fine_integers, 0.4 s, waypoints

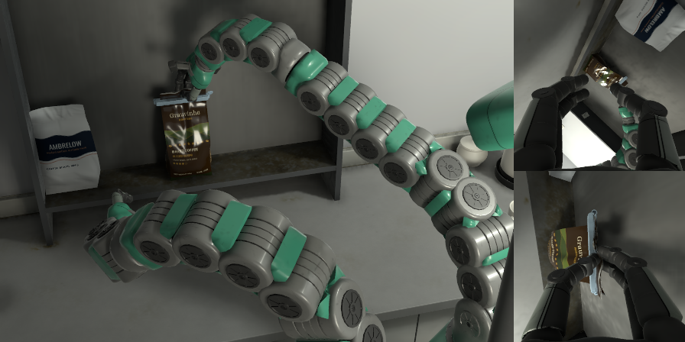R 933 -174 367, 64 -3 -77, 68 -44 58, 0, tips 0 -7 146, 12 5 148, -12 5 148. L 734 156 287, 63 -69 -37, 62 15 77, 30, tips 0 24 145, 12 -23 147, -12 -22 146. Camera -366 918 1312, 57 -59 -58, -73 -69 -1
93319,-17408,36706,22474,13849,7811,0,0,-696,14562,1152,466,14830,-1152,480,14781,73389,15564,28683,15301,12117,930,3030,0,2442,14530,1151,-2347,14691,-1152,-2249,14637

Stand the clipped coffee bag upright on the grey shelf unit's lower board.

93840,-17744,36294,22451,13865,7837,6,0,1930,12979,1152,-1946,13521,-1151,-1779,13550,73397,15542,28686,15303,12116,931,3013,0,2468,14503,1151,-2389,14686,-1151,-2204,14645
